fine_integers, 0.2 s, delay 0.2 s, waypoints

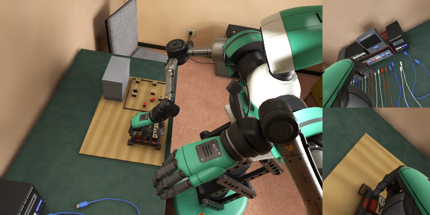R 470 -73 57, 0 0 -100, 96 -29 0, 21, tips 15 21 124, 16 71 126, 7 43 66, -10 41 59, -22 40 52. L 438 302 449, 0 0 -100, -100 0 0, 96, tips 15 12 123, 21 -106 124, 4 -106 125, -13 -107 122, -28 -104 102. Base. Camera 583 498 902, -21 -64 -74, -98 18 12
47022,-7322,5704,-25262,-18659,-18,2099,1527,2082,12428,1553,7050,12550,677,4312,6586,-954,4071,5878,-2180,4049,5226,43775,30158,44934,22220,-22183,-17,9600,1505,1199,12309,2107,-10568,12423,399,-10622,12529,-1252,-10688,12155,-2813,-10440,10220,0,0,0

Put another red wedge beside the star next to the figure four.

44731,-15177,7466,-19224,-24786,163,2127,1530,2162,12427,1532,7229,12546,576,4331,7372,-960,4039,6356,-2048,3782,5747,43813,30122,44915,22216,-22209,-4,9600,1505,1199,12309,2107,-10568,12423,399,-10622,12529,-1252,-10688,12155,-2813,-10440,10220,84,25,-1
